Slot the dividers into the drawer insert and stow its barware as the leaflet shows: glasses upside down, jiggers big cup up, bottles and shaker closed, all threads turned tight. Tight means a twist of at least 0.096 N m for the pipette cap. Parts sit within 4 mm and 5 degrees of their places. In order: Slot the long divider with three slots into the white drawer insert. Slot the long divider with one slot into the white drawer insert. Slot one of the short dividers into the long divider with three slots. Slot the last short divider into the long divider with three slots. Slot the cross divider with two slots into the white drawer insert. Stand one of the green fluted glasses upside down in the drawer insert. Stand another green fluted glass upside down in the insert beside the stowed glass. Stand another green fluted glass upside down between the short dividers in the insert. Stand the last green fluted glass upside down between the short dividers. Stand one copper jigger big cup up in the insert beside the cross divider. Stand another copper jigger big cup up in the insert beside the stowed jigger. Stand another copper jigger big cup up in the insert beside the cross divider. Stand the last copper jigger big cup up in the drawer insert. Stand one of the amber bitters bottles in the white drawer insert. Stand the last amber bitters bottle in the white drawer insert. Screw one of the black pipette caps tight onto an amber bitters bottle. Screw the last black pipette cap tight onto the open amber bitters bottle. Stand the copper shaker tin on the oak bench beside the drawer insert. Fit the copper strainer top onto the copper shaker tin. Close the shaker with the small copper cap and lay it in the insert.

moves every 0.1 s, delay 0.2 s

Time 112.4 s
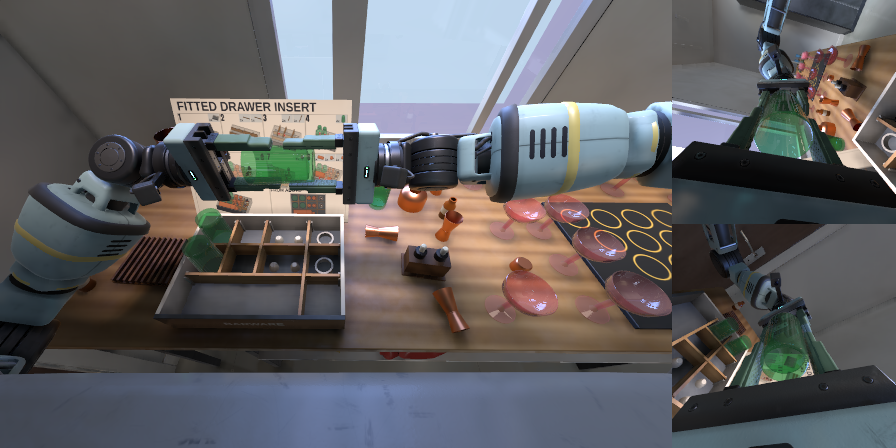C552 R481559318400502500499403526054e603532289 L477559319600500500500600500061e383592260 E500552

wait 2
L500500499500500500518
hold
L500500500
hold
L494500500
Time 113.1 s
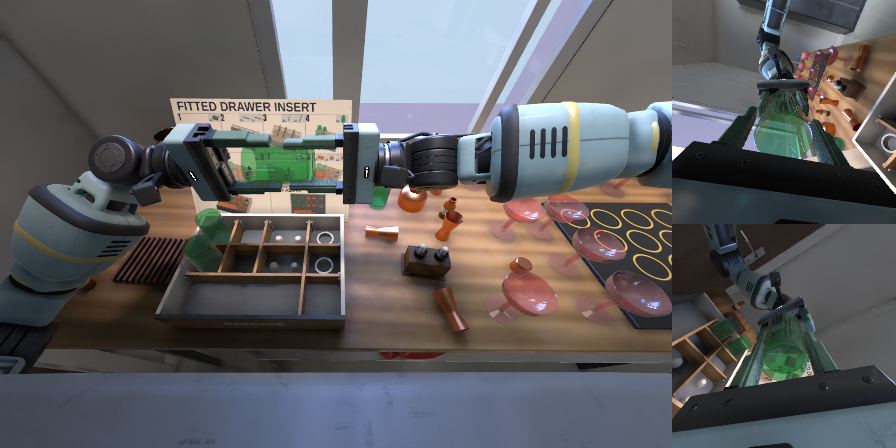C552 R481559318400502500499403526054e603532289 L477559318600500500500600500079e383592260 E500552

L483499499
L474499502
L472501507
L476508514
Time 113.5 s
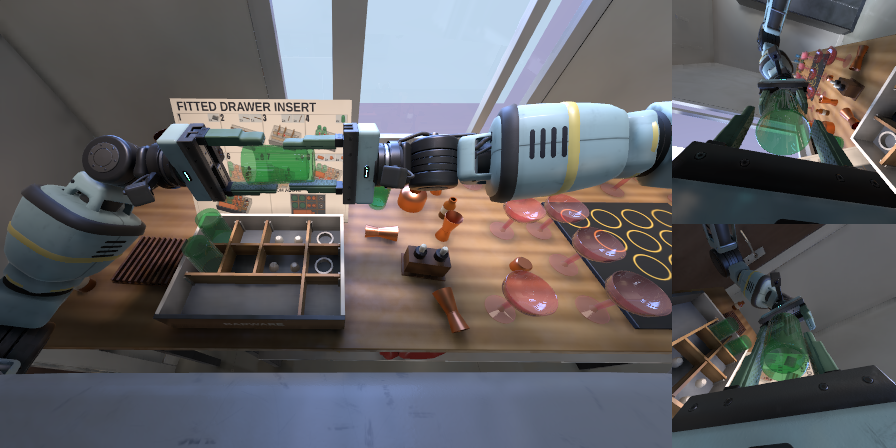C552 R481559318400502500499403526054e603532289 L474559318600500500500600500079e381591259 E500552

L481518522e503501504
L483524527e508502508
L484526529e511503511
L488520522
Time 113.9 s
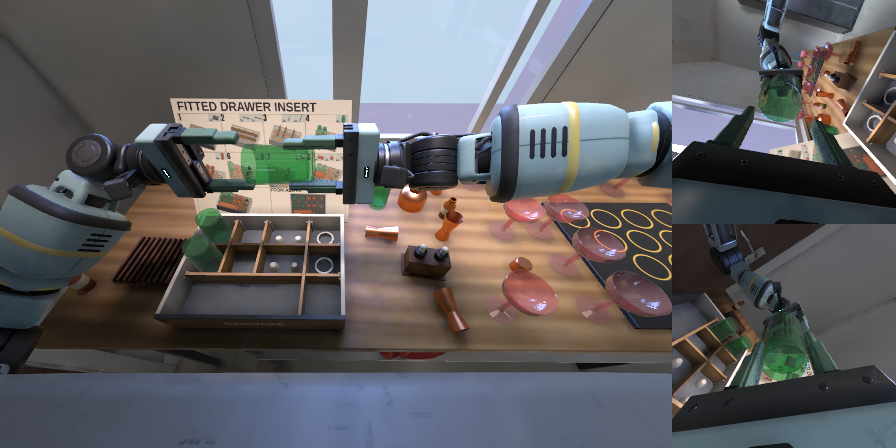C552 R481559318400502500498403526054e603532289 L463563324600500500500600500079e380591258 E500552

L495510510
hold
hold
hold
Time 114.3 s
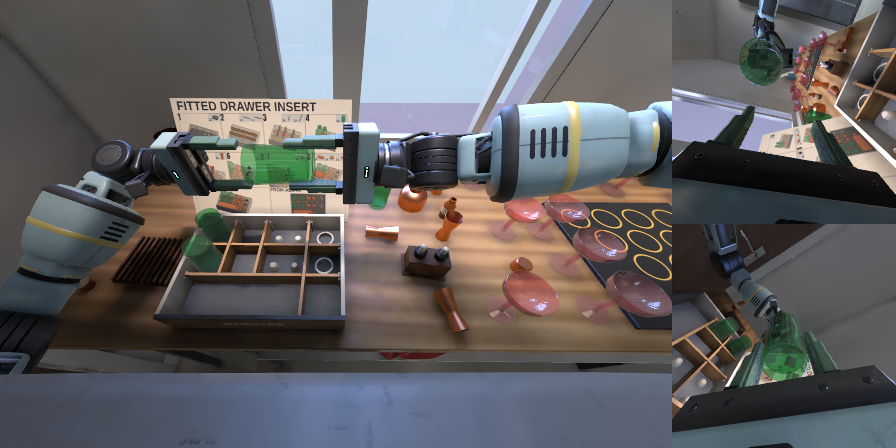C552 R481559318400502500499403526054e603532289 L458571333600500500500600500079e384592261 E500552

B501502504
B502508516
B503516532
B505523547
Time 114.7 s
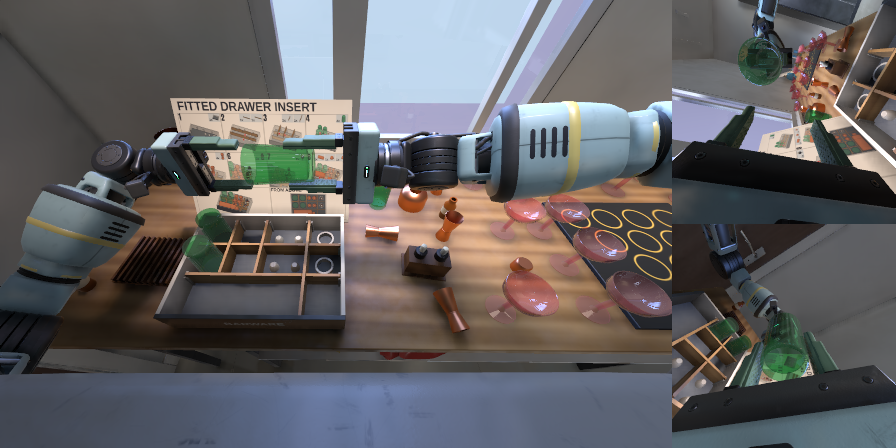C552 R481559318400502500499403526054e603532289 L458571333600500500500600500079e384592261 E500552

B506528558
B506530562
B506530560
B505527554
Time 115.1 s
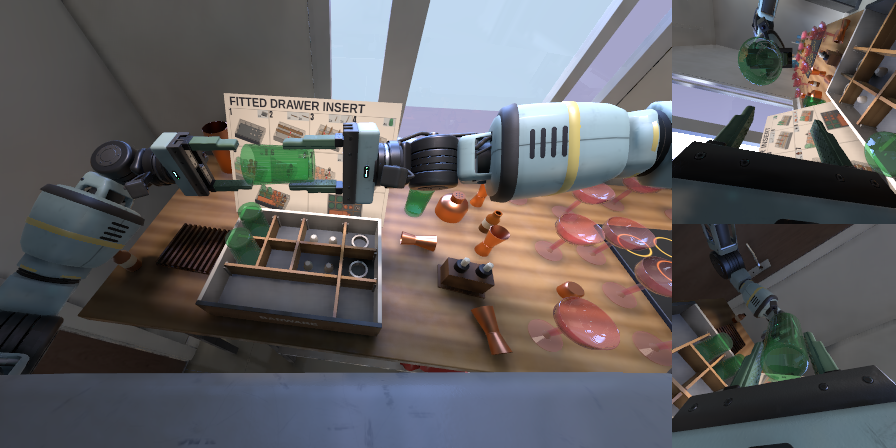C552 R481559318400502500498403526054e603532289 L458571333600500500500600500079e384592261 E500552

B504521544
B503513529
B502505513
hold
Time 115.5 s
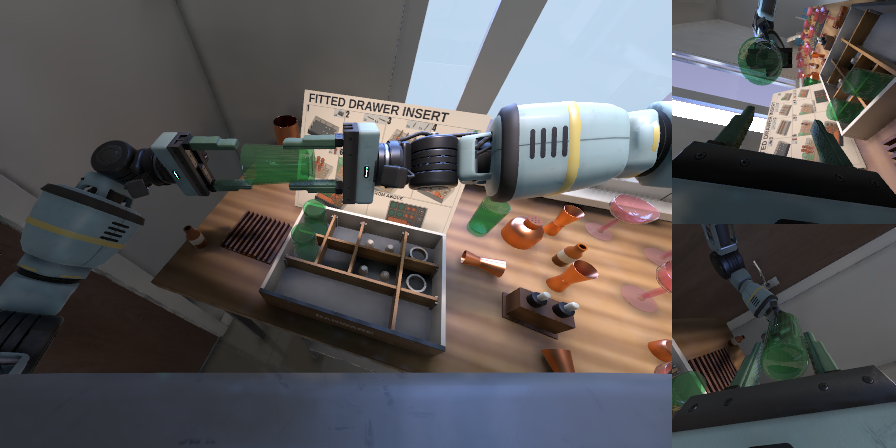C552 R481559318400502500498403526054e604532288 L458571333600500500500600500079e385592261 E500552

hold
hold
hold
hold
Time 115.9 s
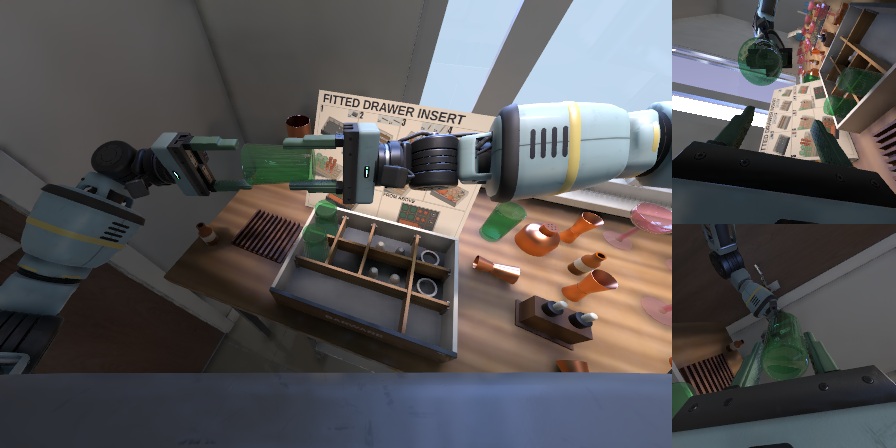C552 R481559318400502500499403526054e603532289 L458571333600500500500600500079e384592261 E500552

hold
hold
R500500500523500500500
R500500500546499499500
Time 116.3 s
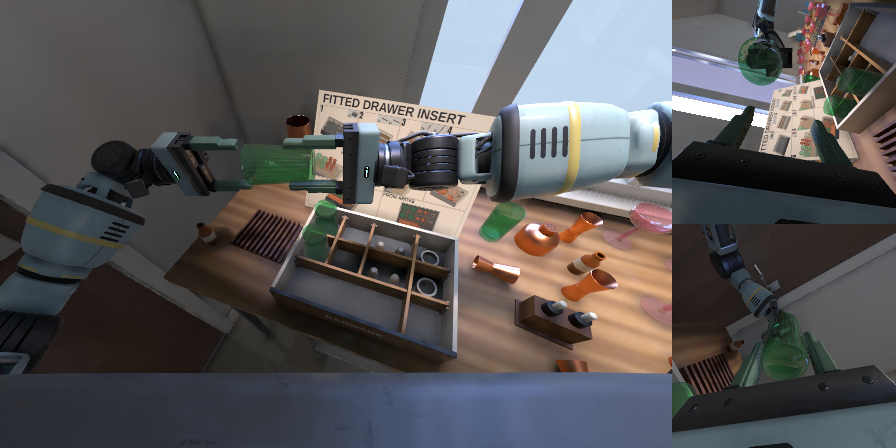C552 R481559318400502500499403526054e603532289 L458571333600500500500600500079e384592261 E500552

R501500500553499499500e506517499
R500499500553499500500
R500500500554499500500
R500500500554499500500
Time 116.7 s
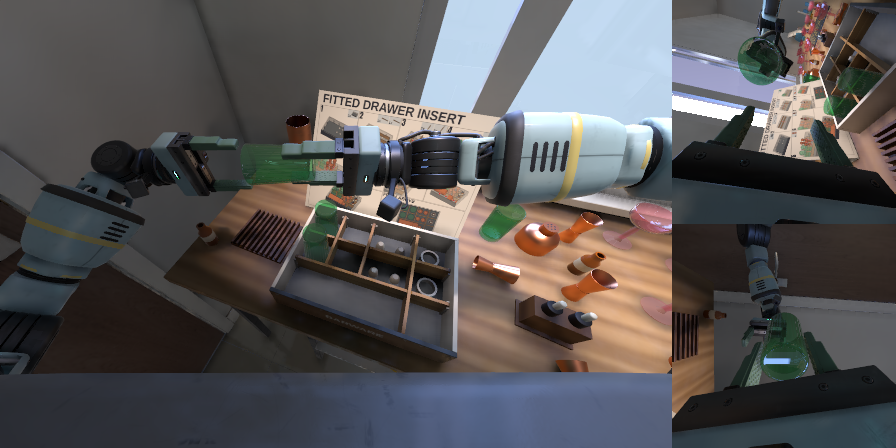C552 R481559318400502500498412453054e605540289 L458571333600500500500600500079e384592261 E500552

R500500500553499500500e503515499
R500500500554499500500
R500499500554500499500
R500499500553500499500
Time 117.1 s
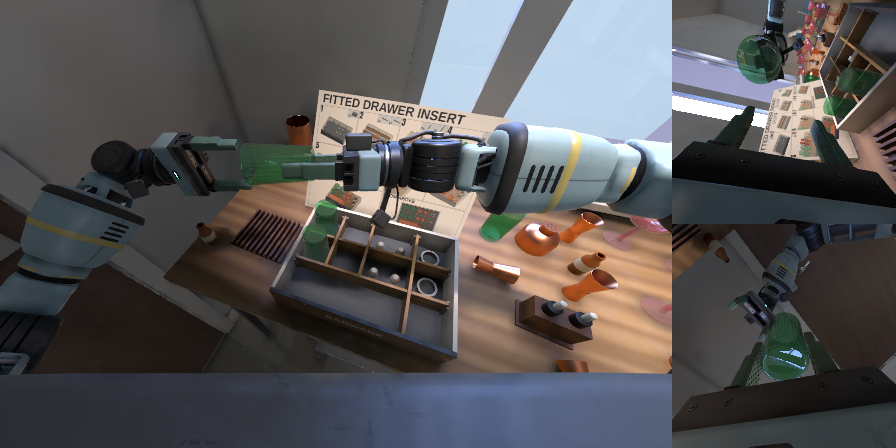C552 R481559318400502500500476403054e607547288 L458571333600500500500600500079e384592261 E500552

R500500500553499500500
R501501500550498499500e500510499
R505502502531498492500
R509503504511499485500
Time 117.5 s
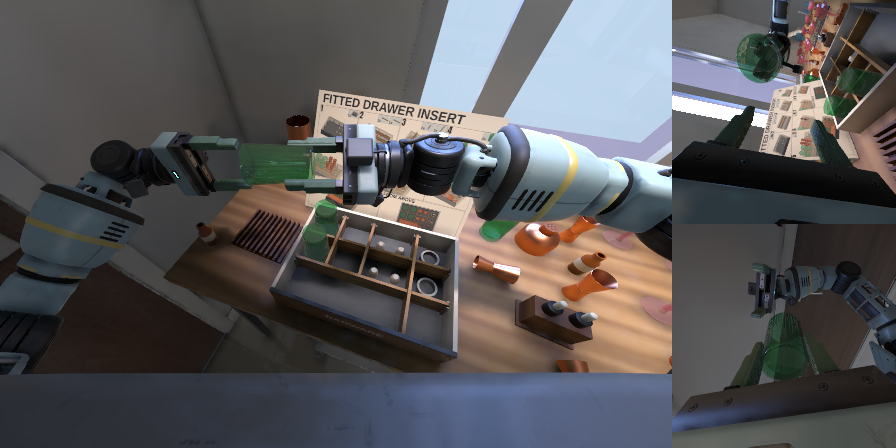C552 R481559318400502500500545411054e607553287 L458571333600500500500600500079e384592261 E500552

R512504505502500483500
R512504506500500483500
R512504506500500482500
R513503505500500482500
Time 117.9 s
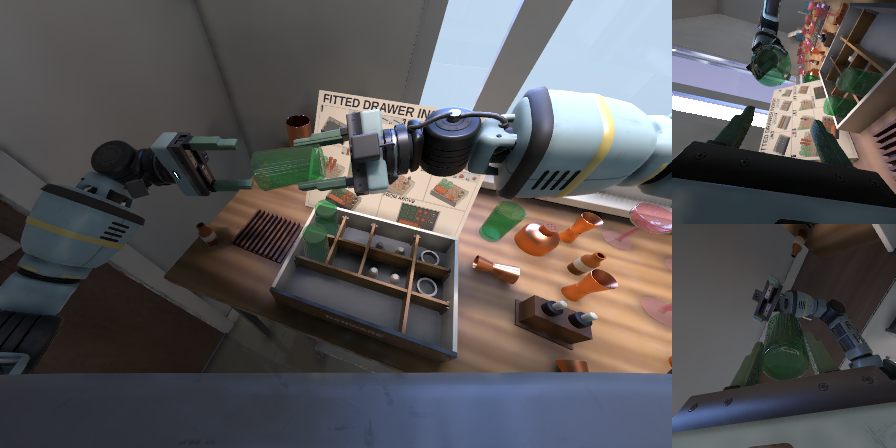C552 R485561320403522500514560421054e608538287 L458571333600500500500600500079e384592261 E500552

R513503505500500482500
R513504506500499482500
R514503506500499483500
R514503506501500483500
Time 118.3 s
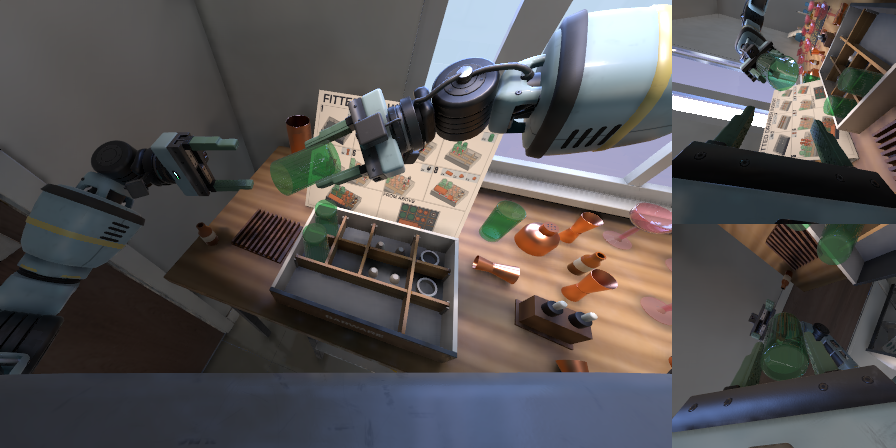C552 R491563322412548500530554422054e604517284 L458571333600500500500600500079e384592261 E500552

R514503505501500482500e482472492
R514503505500499482500e483479495
R515503506500499483500e484484497
R515503506501500483500e485487497
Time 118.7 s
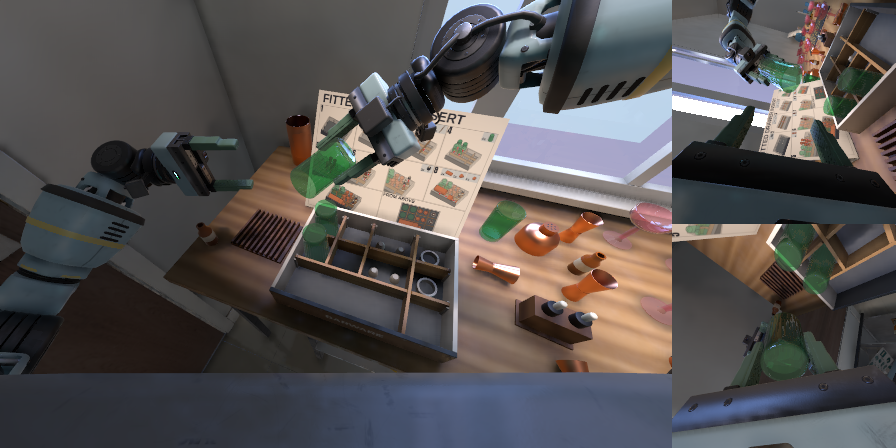C552 R497564325429570500545545423054e596503280 L458571333600500500500600500079e384592261 E500552

R514505505501500482500e484490499
R513506505500499482500e484493501
R512510504500499483500e483496504
R512515504500499483500e483499505
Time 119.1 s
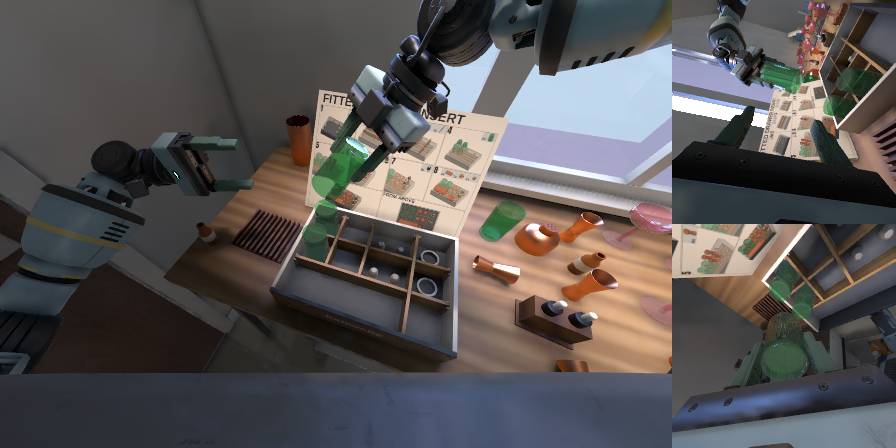C552 R504566327450587500556532423054e589498279 L458571333600500500500600500079e384592261 E500552

R511521503500499483500e481502507
R509527502500500482500e480508511
R507534501500500482500e480515515
R505538501500499484500e482522518
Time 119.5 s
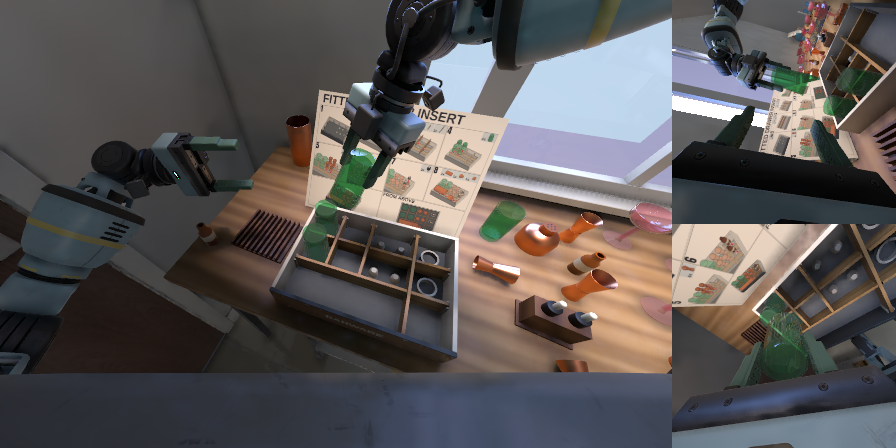C552 R509574329475597499563516424054e581497282 L458571333600500500500600500079e384592261 E500552

R503537500500499488500e488525518
R501531500501499492500e494524515
R501519500501500496500e497516509
R501509500500500498500
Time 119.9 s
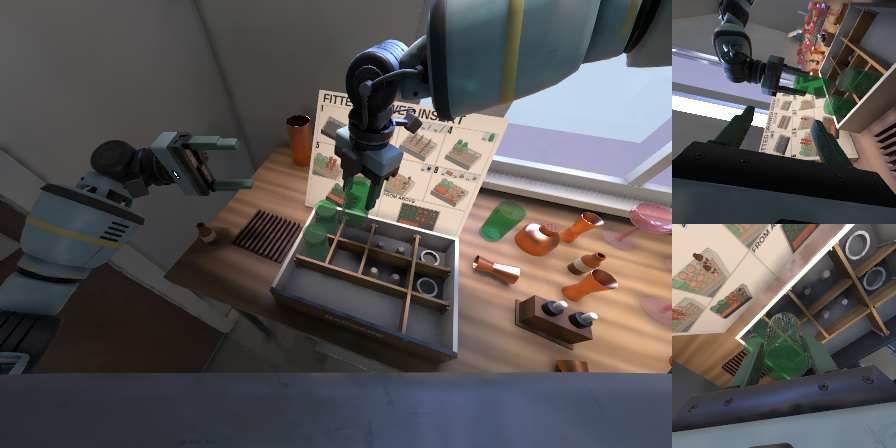C552 R511590329497600499566502425054e574506289 L458571333600500500500600500079e384592261 E500552

R500502500
hold
hold
hold
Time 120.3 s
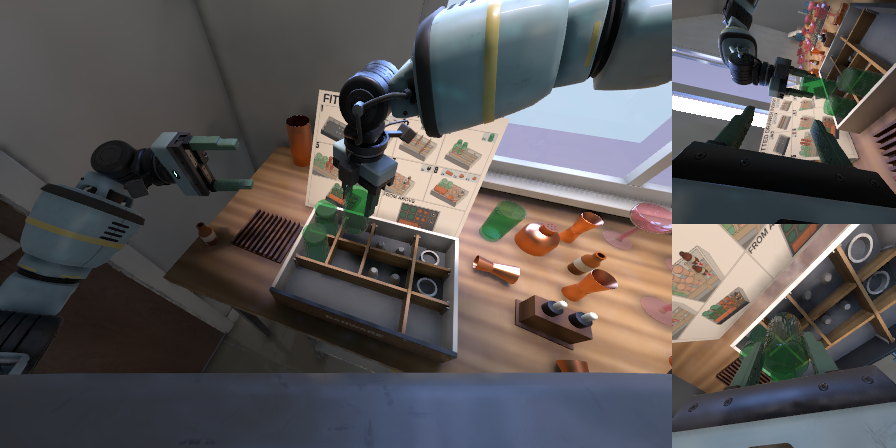C552 R511594329500600500566500425054e573510291 L458571333600500500500600500079e384592261 E500552

hold
R503501501
R505505502499500500500
R504517501
R502527501
R500528500
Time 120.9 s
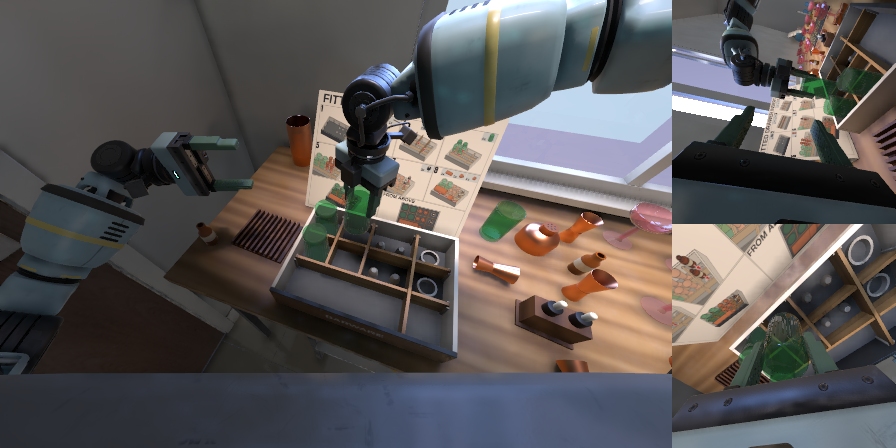C552 R513598330499600499566499425054e573512292 L458571333600500500500600500079e384592261 E500552

R499524500
R500519500
R500515500
R500511500
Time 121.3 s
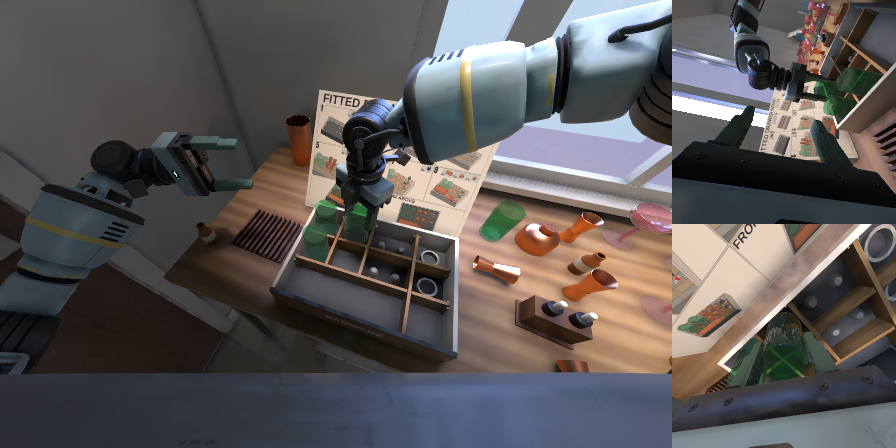C552 R513608330500600499566499425054e572517294 L458571333600500500500600500079e384592261 E500552

R500507500
R500503500
hold
hold
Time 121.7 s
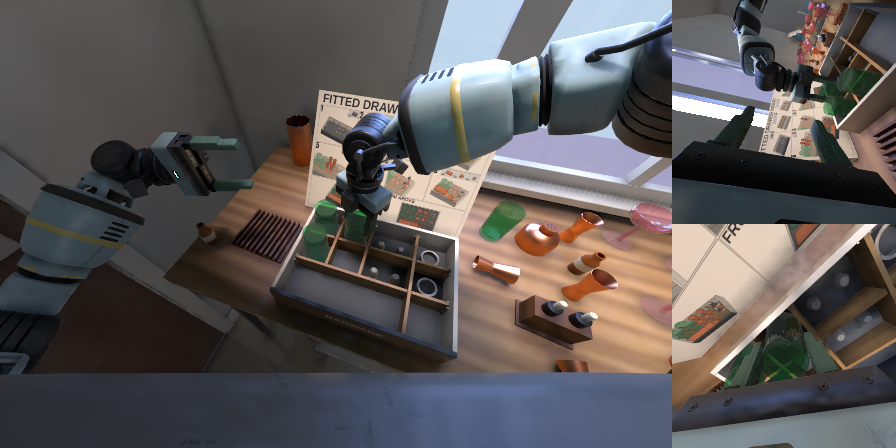C552 R513612330499600499566500425054e572520296 L458571333600500500500600500079e384592261 E500552

R500501500500500500512
hold
hold
hold
R500498500
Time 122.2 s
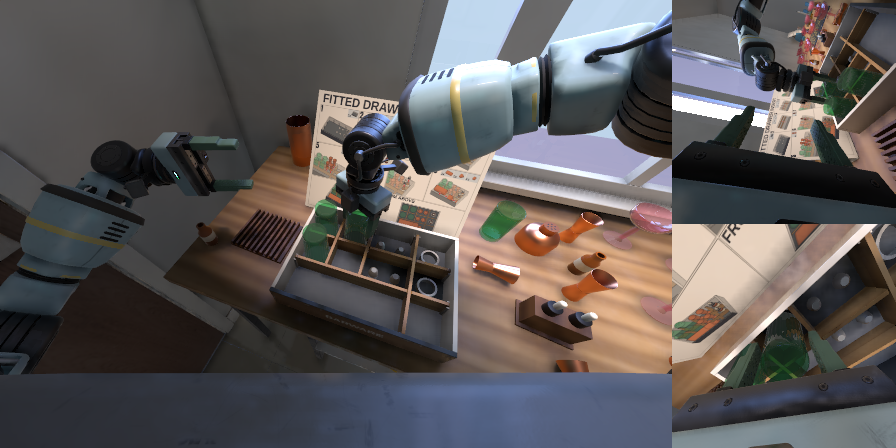C552 R513612330499600499566500425066e572520295 L458571333600500500500600500079e384592261 E500552

R500486500e501489496
R501471498e504482493
R504465492500501500500e511477489
R509465484500502500518e517477487
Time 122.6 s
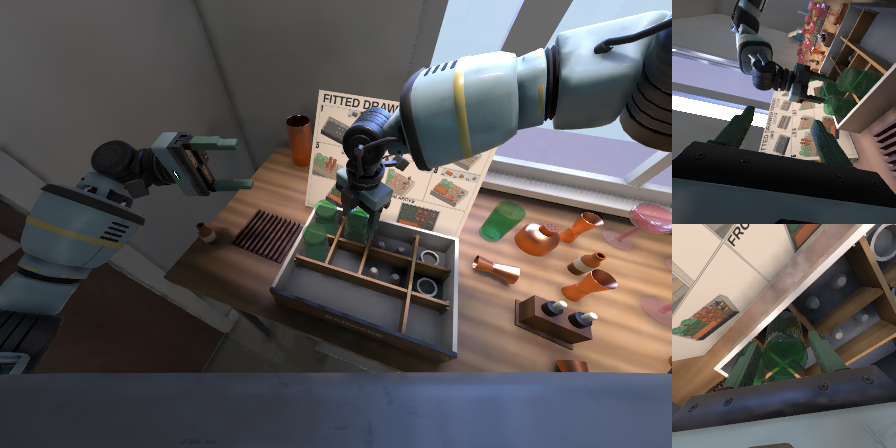C552 R513606329499600499566500425066e573516294 L458571333600500500500600500079e384592261 E500552

R516467474500504500500e530481485
R524472468500505500500e540490485
R534477473500506500500e548497483
R543484481499506500500e551506482
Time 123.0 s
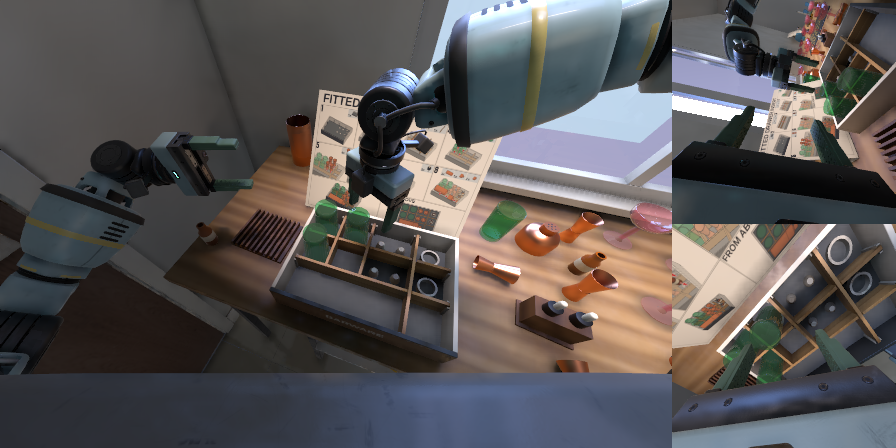C552 R518593321499600499563500422084e580509289 L458571333600500500500600500079e384592261 E500552

R550491490499506500500e550509480
R552497498500506500500e547514479
R553500502500506499500e544519479
R554501503499505499500e539518477
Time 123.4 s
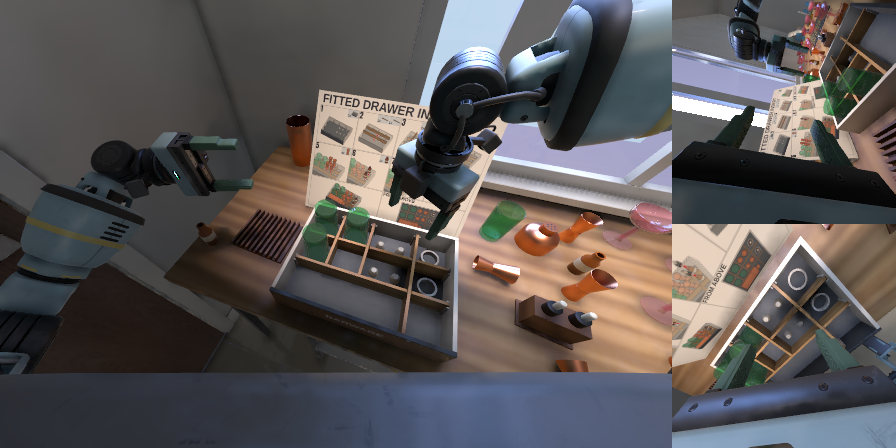C552 R540587314499600500555501416084e607512279 L458571333600500500500600500079e384592261 E500552

R553500505499505500500e536517475
R552501506500505500500e533522476
R551503509500505499500e527519478
R551505513500506499500e520514481
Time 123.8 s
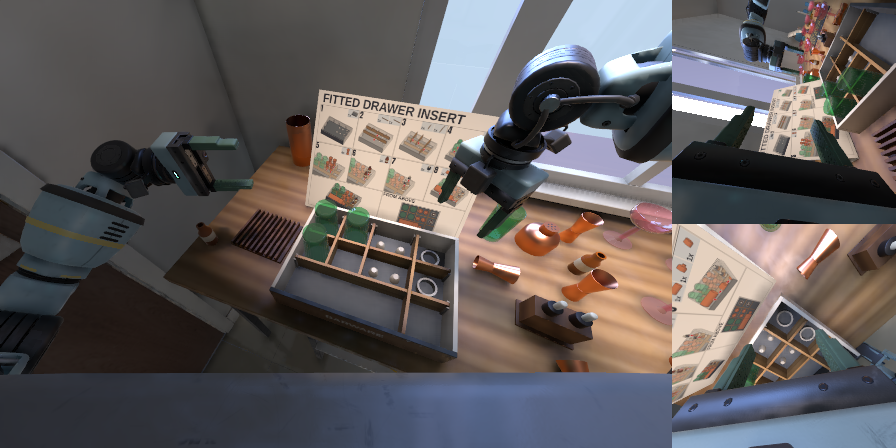C552 R561587316499600499549500413084e620518271 L458571333600500500500600500079e384592261 E500552

R549507518500506499500e513510487
R546509523500505499500
R543510527500505499500
R541512528500505499500
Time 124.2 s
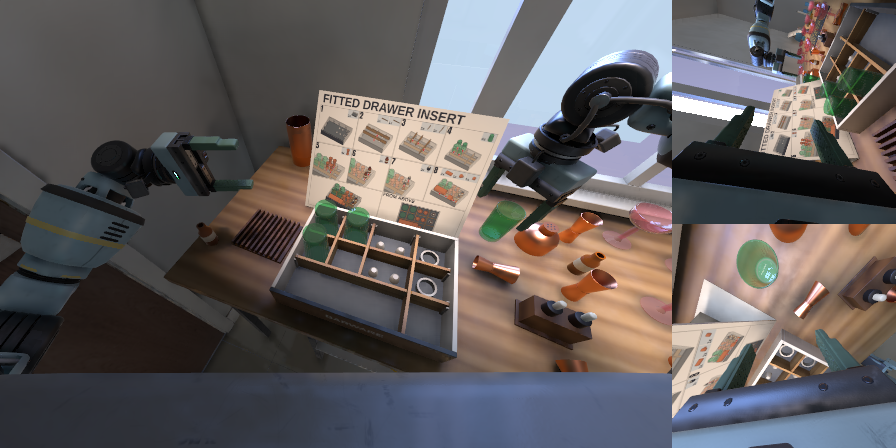C552 R586590325499600499540500409084e631526262 L458571333600500500500600500079e384592261 E500552

R534514524501504500500
R524515517501503500500
R513511510
R505505505500501499500
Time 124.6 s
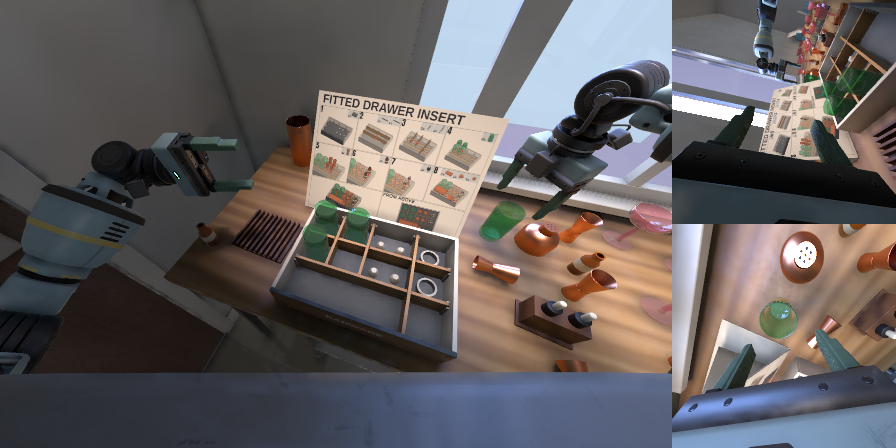C552 R601596335499600500534500406084e630530264 L458571333600500500500600500079e384592261 E500552

R502502502
hold
hold
hold
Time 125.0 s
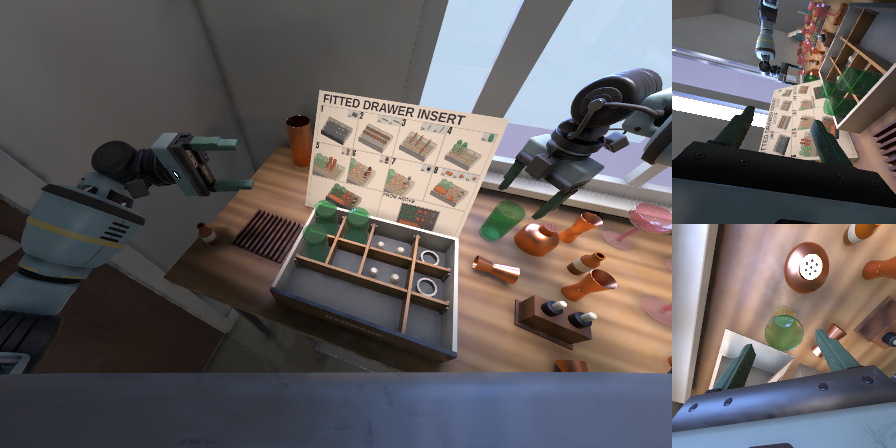C552 R602598336500600499534499406084e630531265 L458571333600500500500600500079e384592261 E500552

hold
R500515500501500500500e500501500
R500529499
R500531499
R500525500
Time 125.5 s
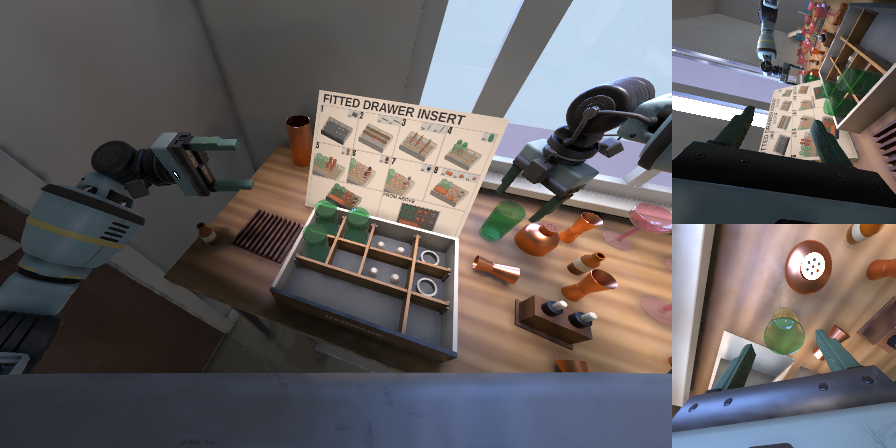C552 R602602336500600500534500406084e630531265 L458571333600500500500600500079e384592261 E500552

R500519500
R500514500
R500509500
R500506500
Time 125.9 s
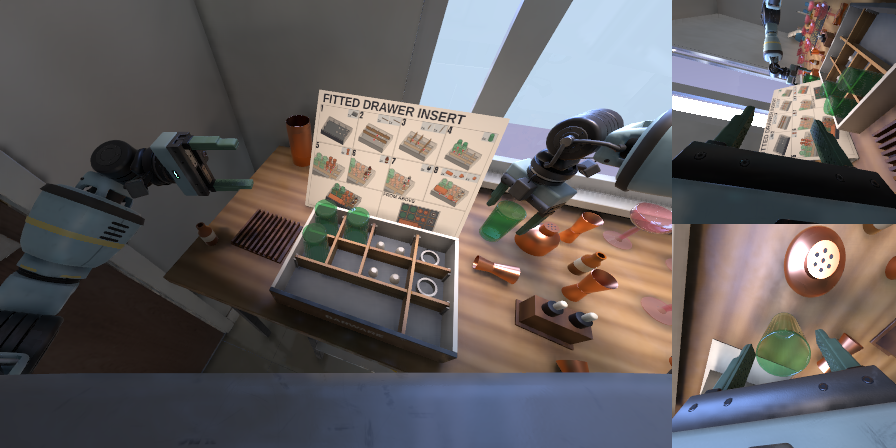C552 R602612336500600500534500406084e630535266 L458571333600500500500600500079e384592261 E500552

hold
R501501500
R501500500500500499460
R500500500500500499460
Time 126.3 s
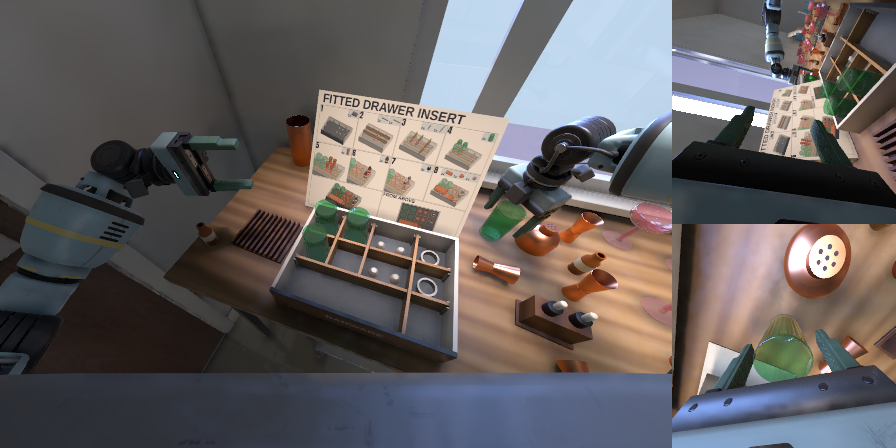C552 R602614336500600500534500406084e630536267 L458571333600500500500600500079e384592261 E500552

R499500500500500500460
R500500500500500500460
R500500500500500500490
R500500500500500500490
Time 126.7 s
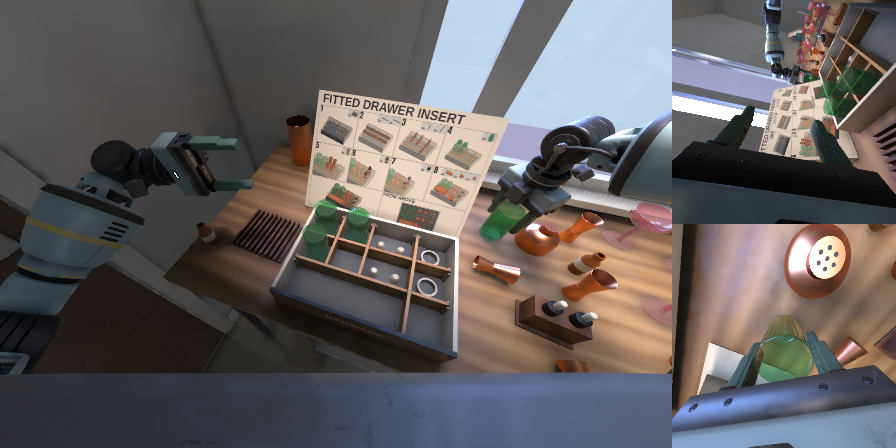C552 R602614336501600500534500406061e629536267 L458571333600500500500600500079e384592261 E500552

R500500500500500501490
hold
R500500500500500500500
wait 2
R500485500 L514503483504500496503
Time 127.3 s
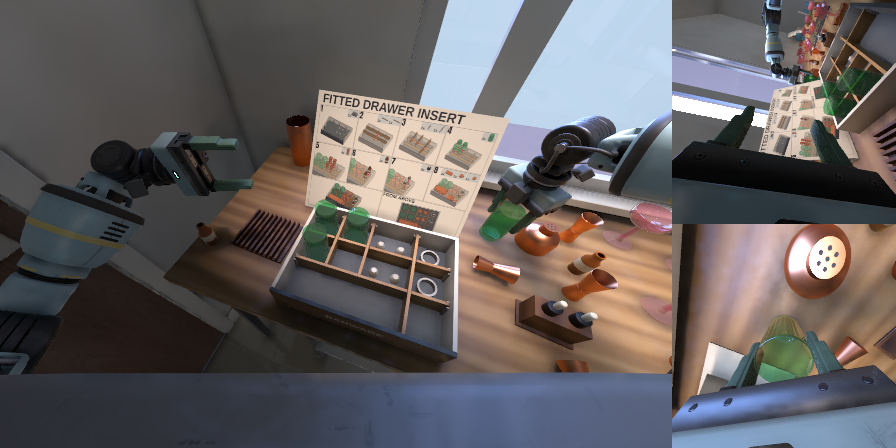C552 R602614336501600500534500406061e629536267 L458571333600500500500600500079e384592261 E500552

R499471498 L527507465508499493500
R495467491503497503500 L531508458509498491500
R491471482505494506500 L531507458509499491500
R488479474506492509500e520499466 L531507459509499491500
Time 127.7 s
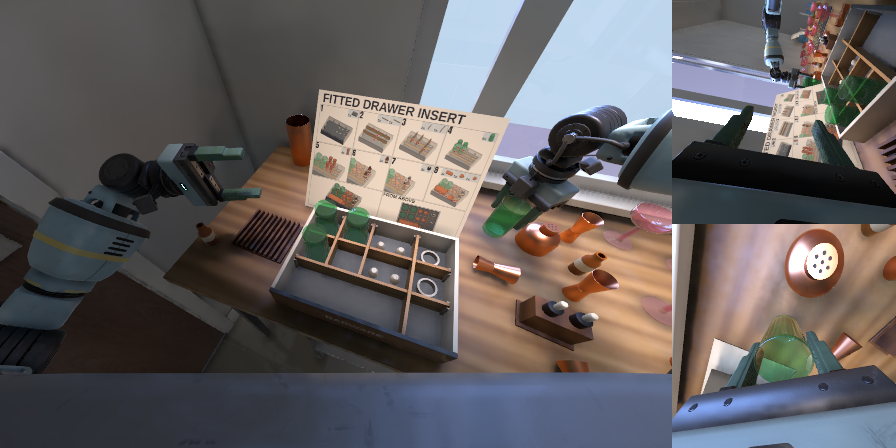C552 R602606335500600501534501406061e632534263 L465573323600493501507599508082e385600252 E500552

R484486470507490511500 L531507461509499491500
R478490472507489512500 L530506465508499492500e514521477
R473490477508489512500 L527505471506500494500
R469490482508489512500 L517502482503500496500
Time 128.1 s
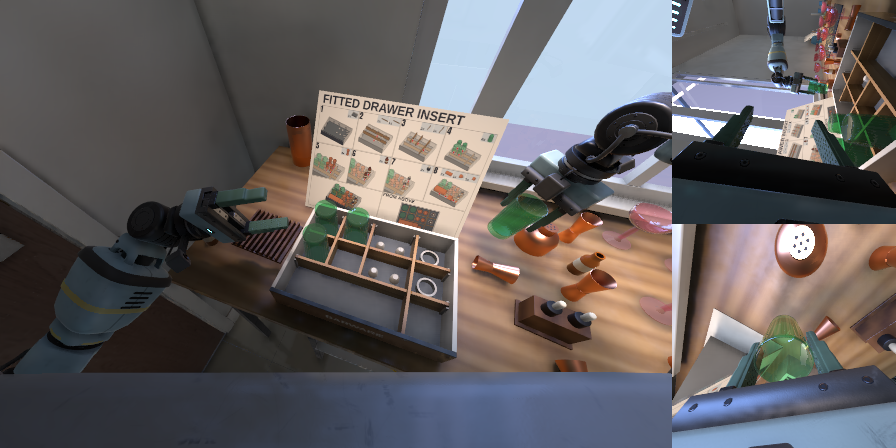C552 R597599325488599509544514411061e638535252 L478576308598481501519596520082e389609242 E500552

R465489486508489512500 L509501491502500498500
R462489489508489512500
R461490491508489512500
R459490492508489512500e499500500
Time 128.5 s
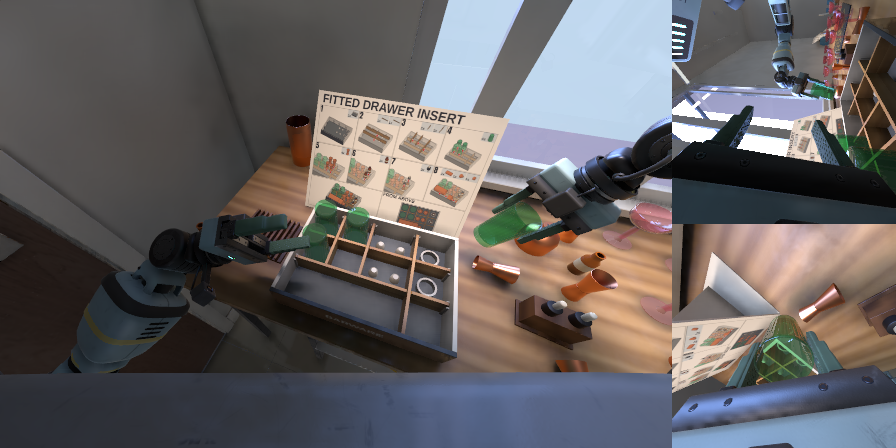C552 R583594316468593517554533422061e643539242 L486577299597474500525593526082e393614237 E500552

R459489493508489512500e499497502
R459488493508489512500
R459489492508489512500
R459489492508489512500
